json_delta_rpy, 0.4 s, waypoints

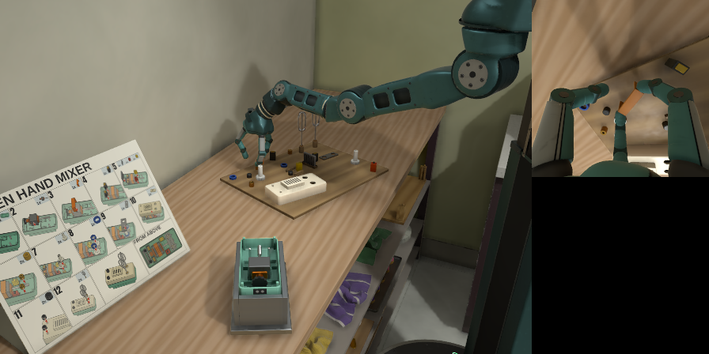R 586 -426 52, 14 -3 -99, -97 20 -14, 51, tips 0 -28 150, 32 18 152, -32 18 152. Base. Camera 511 1020 702, 2 -89 -45, -100 -2 -1

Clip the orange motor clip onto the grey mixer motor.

{"arm": {"position": {"x": -0.1, "y": 0.2, "z": 20.6}, "rotation": {"roll": 0.1, "pitch": 0.0, "yaw": 0.0}, "grip": 0.28, "thumb": {"thumb_x": 0.0, "thumb_y": -6.5, "thumb_z": 2.3}, "index": {"index_x": -1.9, "index_y": -1.0, "index_z": 1.0}, "middle": {"middle_x": 2.0, "middle_y": -1.0, "middle_z": 1.0}}}
